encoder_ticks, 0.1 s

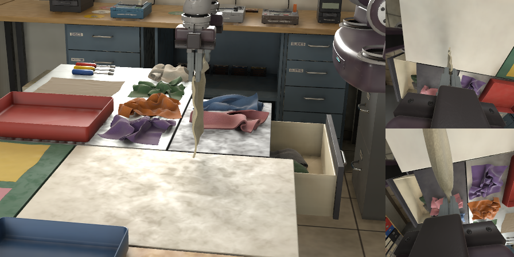R joints -11 48 -10 102 0 41 -79, 497 -105 1057, -1 0 -100, 100 0 -1, 5. L joints -11 42 2 95 0 41 101, 501 101 1058, 0 -1 -100, 100 0 0, 6. Torso joints 829. Base. Camera 339 1555 1456, 11 -93 -34, -99 -12 2
1923,2591,1929,3209,2048,2515,1151,5,1920,2521,2072,3125,2053,2517,3195,6,829,0,0,2048

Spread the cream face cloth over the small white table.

1923,2591,1929,3209,2048,2515,1149,4,1920,2521,2072,3125,2053,2517,3197,6,829,0,0,2048
